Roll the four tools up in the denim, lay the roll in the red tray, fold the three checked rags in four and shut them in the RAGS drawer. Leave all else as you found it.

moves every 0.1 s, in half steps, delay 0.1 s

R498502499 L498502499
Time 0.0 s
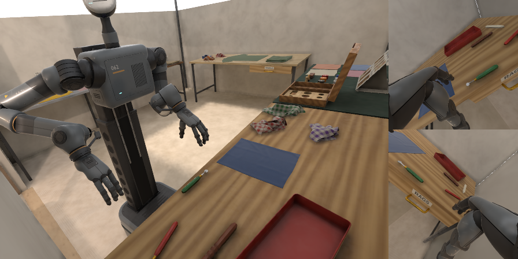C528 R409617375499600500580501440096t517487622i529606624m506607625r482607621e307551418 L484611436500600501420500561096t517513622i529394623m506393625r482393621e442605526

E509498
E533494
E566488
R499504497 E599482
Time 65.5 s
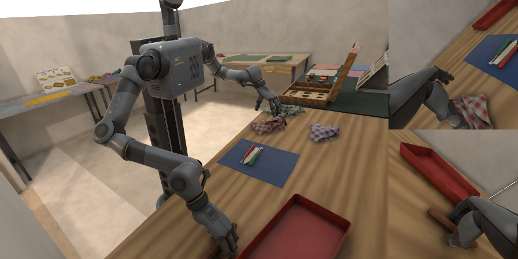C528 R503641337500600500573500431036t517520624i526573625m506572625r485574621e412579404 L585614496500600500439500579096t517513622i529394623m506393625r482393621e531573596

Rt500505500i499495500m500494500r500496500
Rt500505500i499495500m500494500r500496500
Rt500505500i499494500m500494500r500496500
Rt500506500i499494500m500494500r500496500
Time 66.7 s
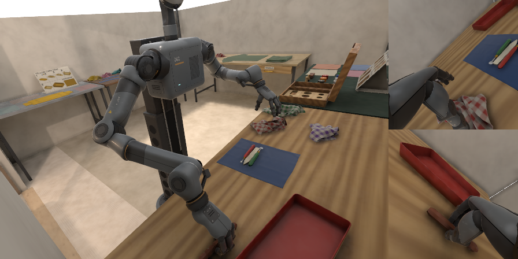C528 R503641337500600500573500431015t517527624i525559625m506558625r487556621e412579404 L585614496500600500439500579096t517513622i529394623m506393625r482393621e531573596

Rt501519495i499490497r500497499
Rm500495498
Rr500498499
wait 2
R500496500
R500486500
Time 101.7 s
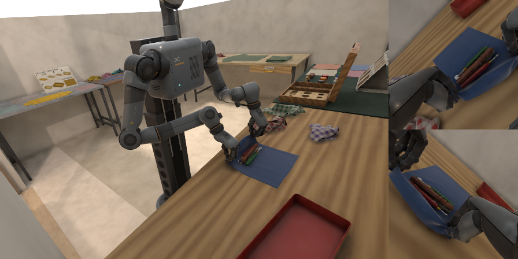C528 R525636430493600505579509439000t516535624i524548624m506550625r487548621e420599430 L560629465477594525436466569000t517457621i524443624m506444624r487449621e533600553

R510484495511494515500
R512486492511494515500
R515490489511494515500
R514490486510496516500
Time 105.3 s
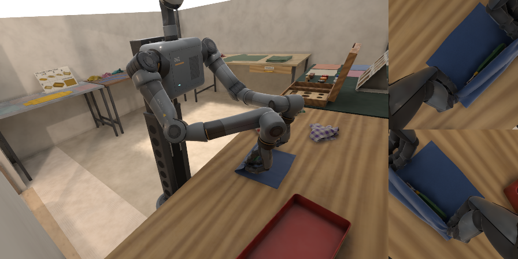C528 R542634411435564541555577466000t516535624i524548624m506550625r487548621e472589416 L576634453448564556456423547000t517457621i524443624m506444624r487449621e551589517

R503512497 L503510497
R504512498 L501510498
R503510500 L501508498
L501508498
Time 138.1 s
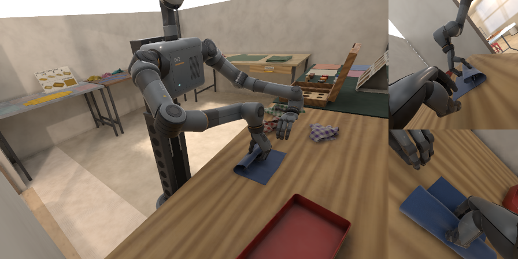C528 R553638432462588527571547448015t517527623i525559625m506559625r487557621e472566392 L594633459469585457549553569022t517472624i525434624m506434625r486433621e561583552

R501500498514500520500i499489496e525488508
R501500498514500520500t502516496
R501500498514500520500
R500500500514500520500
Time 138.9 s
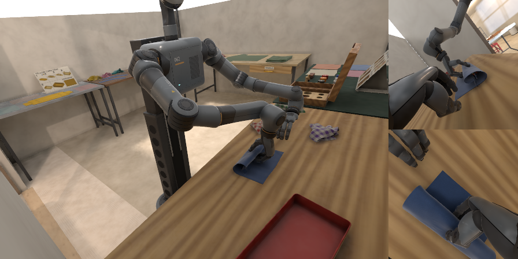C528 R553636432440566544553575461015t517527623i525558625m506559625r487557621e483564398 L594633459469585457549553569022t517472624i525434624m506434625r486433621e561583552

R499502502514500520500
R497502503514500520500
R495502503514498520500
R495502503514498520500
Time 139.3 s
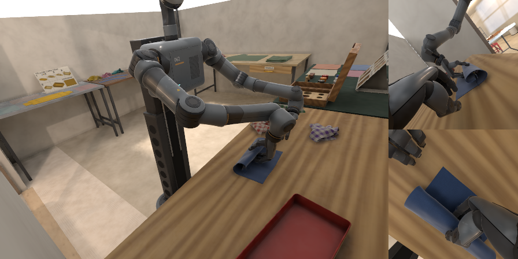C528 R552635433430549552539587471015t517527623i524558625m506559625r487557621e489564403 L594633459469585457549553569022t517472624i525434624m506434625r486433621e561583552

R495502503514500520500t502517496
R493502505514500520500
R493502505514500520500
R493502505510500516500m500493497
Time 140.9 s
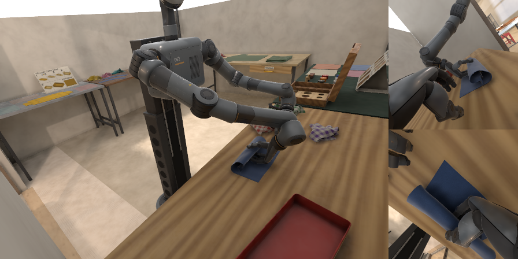C528 R550634435421521558517598488015t517527623i524558625m506558625r487557621e501564418 L592630461479587455537549579055t517489624i527417625m506417625r484419621e556583562

L484488513504468498500t500518499i502483500m500482500r498482500e472486561
Rm500493497 L484490513504470498500t500513499i501488500m500487500
L484490513506470500500r499493499
L484490510506470500500
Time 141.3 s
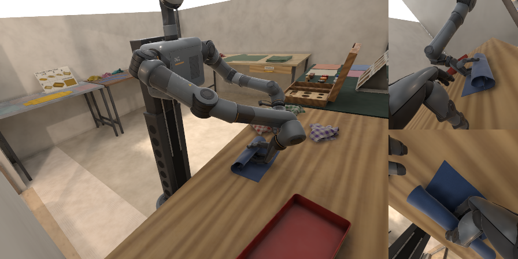C528 R550634435421521558517598488015t517527623i524558626m506558625r487557621e501564418 L589627464491589455518546587096t517509623i529397624m506397625r483399621e550581575

L484492510504470498500r500498500
L484494510503470500500
L482496509504468501500
L479496506504468501500
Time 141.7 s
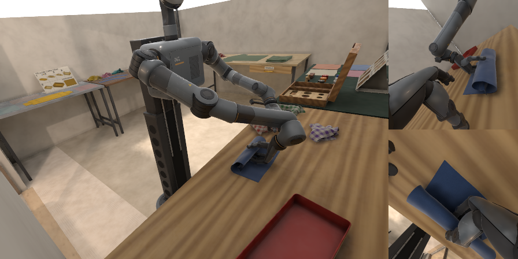C528 R550634435421521558517598488015t517527623i524558626m506558625r487557621e501564418 L586625467501591458497542591096t517510623i529398625m506396625r482396621e545577584

L476494503504466501500
L477494502506464500500
L476496498506462500500
L474498497504462501500
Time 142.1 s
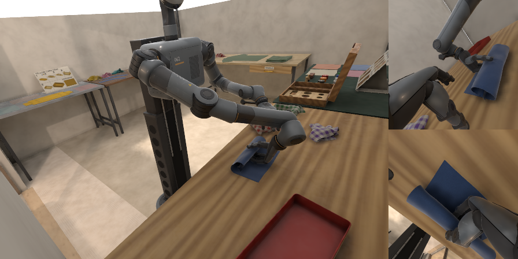C528 R550634435421521558517598488015t517527623i524558626m506558625r487557621e501564418 L581624467511592462474539588096t517510623i529398625m506396625r482396621e528586584

L473500495504462501500
L471500491504464501500
L471498488504466501500
L472498487504468501500e420516440
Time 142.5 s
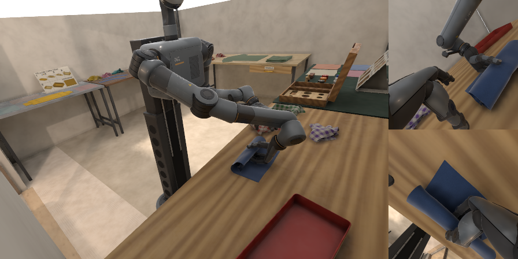C528 R550634435421521558517598488015t517527623i524558626m506558625r487557621e501564418 L575623466519593468450537579096t517510623i529398625m506396625r482396621e503597572

L473500485504472501500e445506456
L476500482503478500500e463502466
R500502500 L478500479502482501500e477500475
L478504476502486501500e490502481
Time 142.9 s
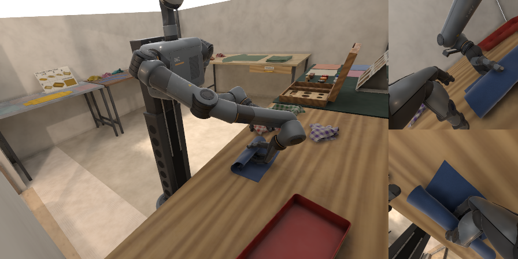C528 R550634435421521558517598488015t517527623i524558626m506558625r487557621e501564418 L569622463523594475435534568096t517510623i529398625m506396625r482396621e489599561

L475506468500488500500e494504482
L471508463500490500500e499506483
L468510460500492500500e503506481
L468512460501494498500e509506484
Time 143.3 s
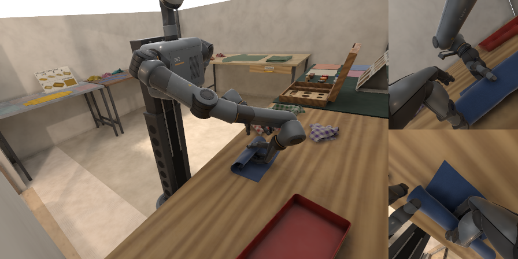C528 R550634435421521558517598488015t517527623i524558626m506558625r487557621e501564418 L564623456525594477429534562096t517510623i529398625m506396625r482396621e488600557

L473514464501494498500e516508487
L476516469500496500500e522508492
L482518477499498502500e521506500
L490520487e520504504
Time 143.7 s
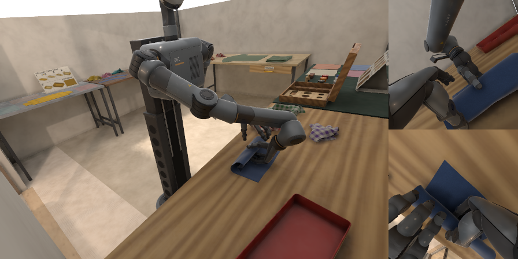C528 R550634435421521558517598488015t517527623i524558626m506558625r487557621e501564418 L558626449526594479427534560096t517510623i529398625m506396625r482396621e490602554

L495520493e519502505
L495524493e519502508
L497528495e528502510
L498530496e535504514
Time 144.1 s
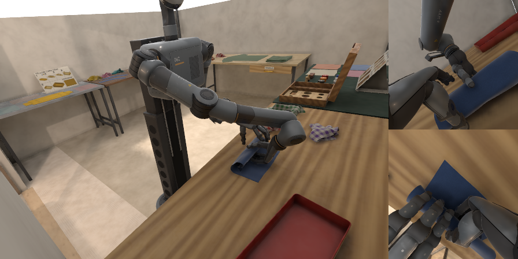C528 R550634435421521558517598488015t517527623i524558626m506558625r487557621e501564418 L557631447526594478427534559096t517510623i529398625m506396625r482396621e495602555

L498526499e532502511
L500518500e525502508
L500510500e512500505
Le504500501
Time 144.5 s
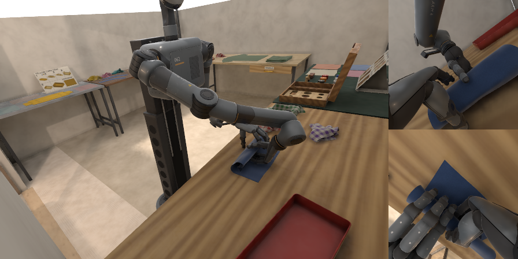C528 R550634435421521558517598488015t517527623i524558626m506558625r487557621e501564418 L557635447526594478427534559096t517510623i529398625m506396625r482396621e501603557

hold
hold
L500502500t500492501i500504500m500504500r500504500
L500504500i500504500
Lt500493500i500502499m500504499r500504500
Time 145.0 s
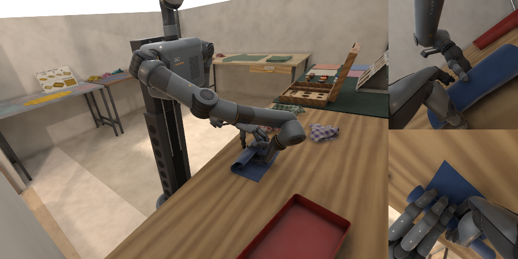C528 R550634435421521558517598488015t517527623i524558626m506558625r487557621e501564418 L557635447526594478427534559089t517506624i528402626m506398625r482398621e502603557

Lt500496500i500498498m500504500r500504500
Lt500495500i500497498m500505500r500504500
Lt500494500i500496498m500505500r500504500
Li500496498m500505500r500504500
Lt500495500i500496498m500505500r500505500
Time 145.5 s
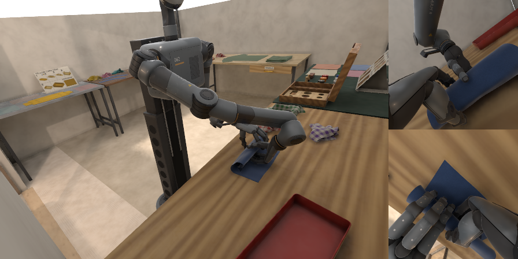C528 R550634435421521558517598488015t517527623i524558626m506558625r487557621e501564418 L557636447526594478427534559076t517498624i528406627m506405625r483404621e502603557

Lt500495500i501491498m500505500r500505500
Lt500495500m500505500r500505500
Lt500496500m500505500r500505500
Lt500496500m500505500r500505500
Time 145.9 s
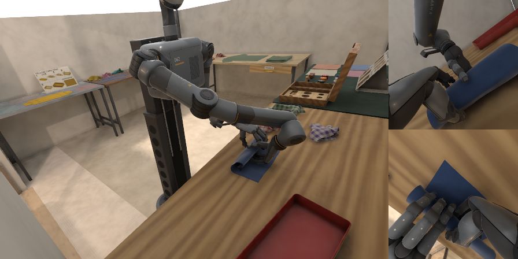C528 R550634435421521558517598488015t517527623i524558625m506558625r487557621e501564418 L557635447526594478427534559070t517492624i528401626m506411625r484410621e502603557

Lt500496500m500505500r500505500
Lm500505500r500505500
Lt500497500m500505500r500505500
Lt500497500m500505500r500505500
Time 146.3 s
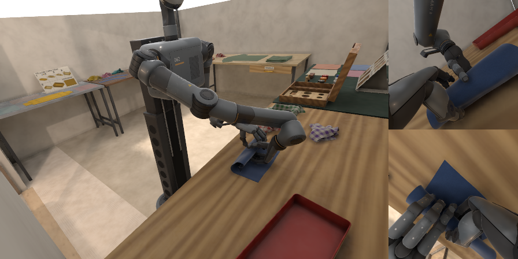C528 R550634435421521558517598488015t517527623i524558626m506558625r487557621e501564418 L557635447526594478427534559064t517488624i529399625m506416625r484416621e502603557

Lm500505500r500505500
Lt499497500m500505500r500505500
Lm500505500r500505500
Lt500497500m500505500r500505500
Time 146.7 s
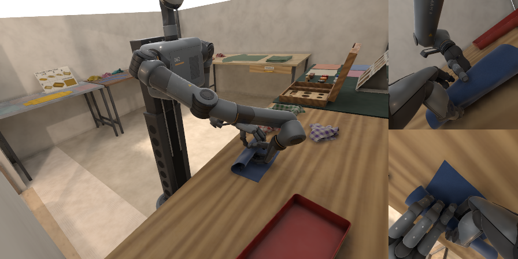C528 R550634435421521558517598488015t517527623i524558626m506558625r487557621e501564418 L557635447526594478427534559059t517486624i529399625m506422625r485422621e502603557

Lt500497500m500506500r500505500
Rt501518495 Lm500506500r500505500
Lt500497500m500506500r500505500
Lm500506500r500505500
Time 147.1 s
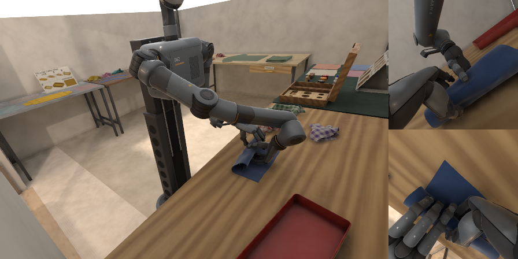C528 R550634435421521558517598488015t517527624i524558625m506558625r487557621e501564418 L557635447526594478427534559053t517483624i529399625m506427625r485428621e502603557

Ri499488496 Lt500497500m500506500r500505500
Rm500493497 Lt500497500m500507499r500505500
Lt500496500m500507499r500506500
Lm500507500r500506500
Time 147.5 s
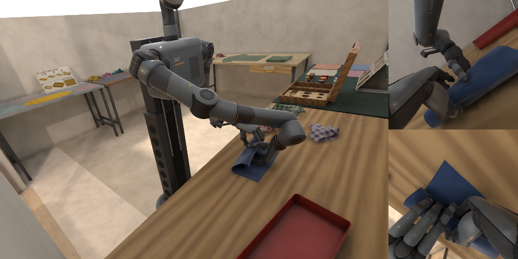C528 R550634435421521558517598488015t517526624i524557625m506558625r487557621e501564418 L557636447526594478427534559048t517481624i529399625m506434625r486434621e502603557

Rt502519495 Lt500496500m500506500r501506500
Lt500496500m500506500r501506500
Ri499489496 Lt500495500m500507499r501506500
Lt500495500m500507499r501506500
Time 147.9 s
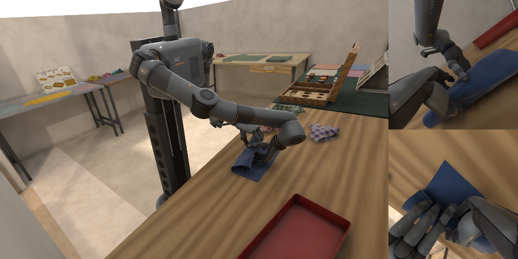C528 R550634435421521558517598488014t517526624i524556625m506557625r487557621e501564418 L557636447526594478427534559042t517478624i529399625m506441626r486442621e502603557

Lt500494500m500507499r501506499
Lt500498499m500507499r501507499
Lm500507499
Rm500493497 Lt501492498i500501500m500503498r498483500
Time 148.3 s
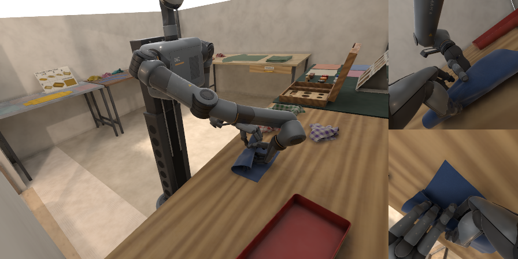C528 R550634435421521558517598488014t517526624i524556625m506557625r487557621e501564418 L557636447526594478427534559039t516478624i529399625m506446626r487448622e502603557

Lt501487498i500503501m500503498r498479499
Lt501484497i500504501m500504497
hold
hold
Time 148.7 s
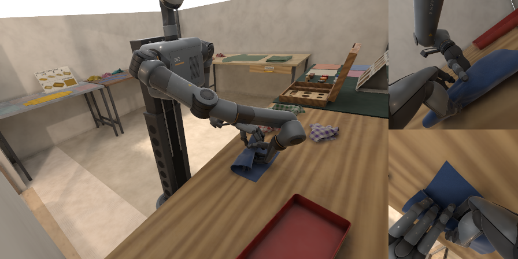C528 R550634435421521558516598488014t517526624i524556625m506558625r486557621e501564418 L557636447526594478427534559035t517475624i528403626m506445626r485430621e502603557

Rr500498499 L501502498m500506497
hold
L501504498
hold
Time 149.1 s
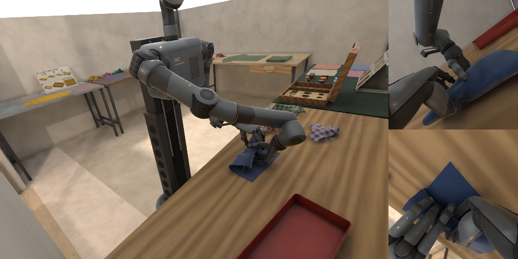C528 R550634435421521558516598488014t517526624i524556625m506558625r486557621e501564418 L557636447526594478427534559033t516473623i528404626m506444626r485428621e502603557

hold
L501502498
L501504498
hold
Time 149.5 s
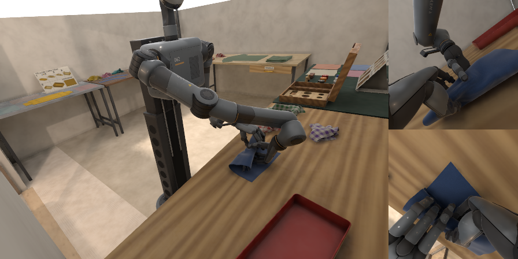C528 R550634435421521558516598488014t517526624i524556625m506557625r487557621e501564418 L557636447526594478427534559033t516473623i528404626m506444626r485428621e502603557

hold
L501504498
hold
L501504498
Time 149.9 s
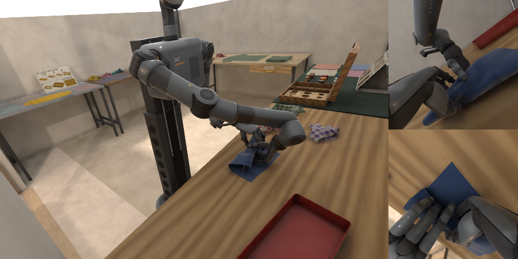C528 R550634435421521558516598488014t517526624i524556625m506557625r487557621e501564418 L557636446526594478427534559033t516473623i528404626m506444626r485428621e502603557

hold
hold
hold
hold
hold
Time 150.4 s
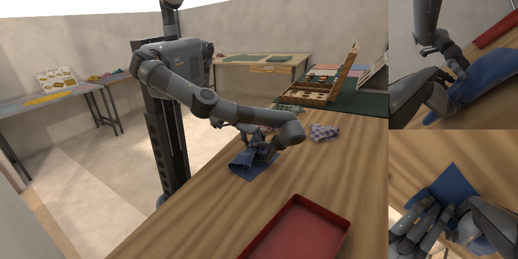C528 R550634435421521558516598488014t517526624i524556625m506557625r487557621e501564418 L557636446526594478427534559033t516473623i528404626m506444626r485428621e502603557

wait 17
Lt501494499m500502498r500497501
Lt501509502i500498499m500484501r499487502
Lt501527502i500497499m500467501r498477501
Lt501532501i500497499m500465500r498479499
Lt500524498i500498499r499485498
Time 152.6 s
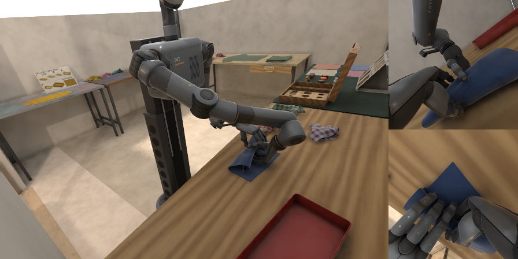C528 R550634435421521558516598488014t517527624i524556625m506557625r487557620e501564418 L557636446526594478427534559062t517490626i528402626m506421628r484411623e502603557

Ri499489496 Lt500511498m500485497
hold
hold
hold
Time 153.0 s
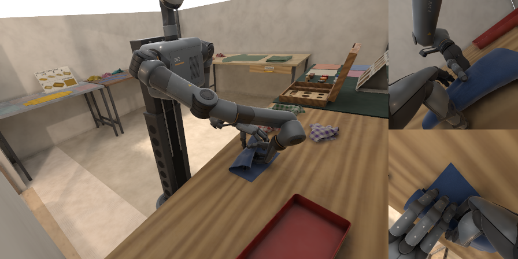C528 R550634435421521558516598488013t517527624i524555625m506557625r487556620e501564418 L557636446526594478427534559089t517507624i528401625m506401625r483401621e502603557

hold
hold
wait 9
L502488504t500494500i499505500m500506500r501506500
L504474511500502500500t500488500i499511500m500511500r501512500
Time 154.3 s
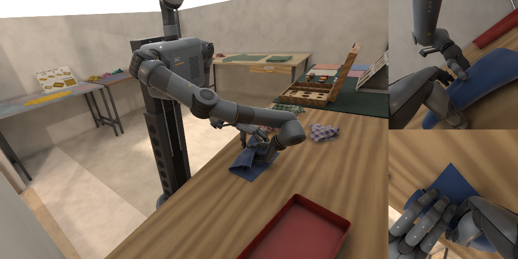C528 R550634435421521558516598488013t517527624i524555625m506557625r487556620e501564418 L557636446526594478427534559089t517507624i528401625m506400624r483401621e502603557

L510464519500504500500t500488500i499511500m500512500r501513500
L518462525500508500500t500496500i500501500m500501500r500505500
L527468533498514499500t500496500i500502500m500502500r500505500
L538478542498520499500t500498500m500503500r500502500
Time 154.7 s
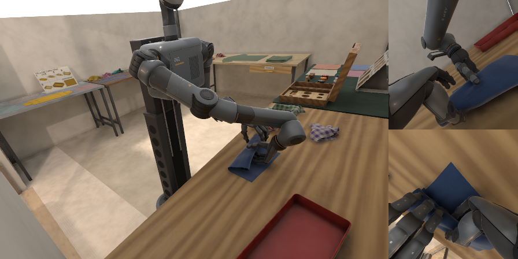C528 R549634435421521558517598488013t517527624i524555625m506557625r487557620e501564418 L559629450525594477429534562068t517496624i527411625m506411624r484413621e504602561

L545486549498528499500t500496500i500504500m500505500e569466576
L548490551497534497500t500499500i500499500m500501500r500502500e587450586
L546492544497536497500t500495500i500502500m500501500r500503500e589438580
Rt501519495 L543494536497536497500t500499500m500502500r500499500e588432566
